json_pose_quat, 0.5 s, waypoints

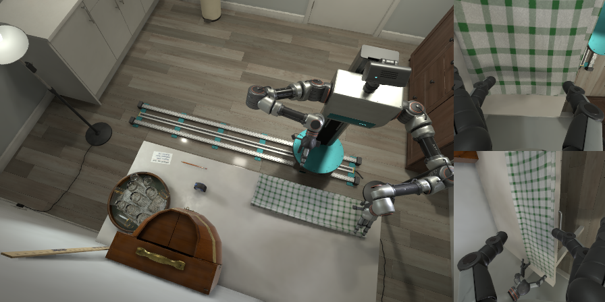R 476 -227 973, 71 0 -71, -71 3 -71, 72, tips 0 -45 145, 23 103 129, 0 44 146, -23 103 129. L 632 170 827, 0 0 -100, -100 1 0, 110, tips 0 65 145, 23 -103 129, 0 -62 147, -23 -101 131. Base. Camera 1072 -429 2272, -37 -15 -92, -31 95 -3
{"right": {"position": [0.476, -0.227, 0.973], "rotation": [0.275, -0.642, 0.664, -0.266], "gripper": 0.072, "thumb": [0.000, -0.045, 0.145], "index": [0.023, 0.103, 0.129], "middle": [0.000, 0.044, 0.146], "ring": [-0.023, 0.103, 0.129]}, "left": {"position": [0.632, 0.170, 0.827], "rotation": [0.002, 0.704, -0.710, -0.001], "gripper": 0.110, "thumb": [0.000, 0.065, 0.145], "index": [0.023, -0.103, 0.129], "middle": [0.000, -0.062, 0.147], "ring": [-0.023, -0.101, 0.131]}, "base": [0.000, 0.000, 0.000]}

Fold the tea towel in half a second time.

{"right": {"position": [0.476, -0.227, 0.974], "thumb": [0.000, -0.046, 0.145], "ring": [-0.023, 0.102, 0.129]}, "left": {"position": [0.632, 0.172, 0.797], "rotation": [0.002, 0.704, -0.710, 0.000], "ring": [-0.023, -0.103, 0.128]}}
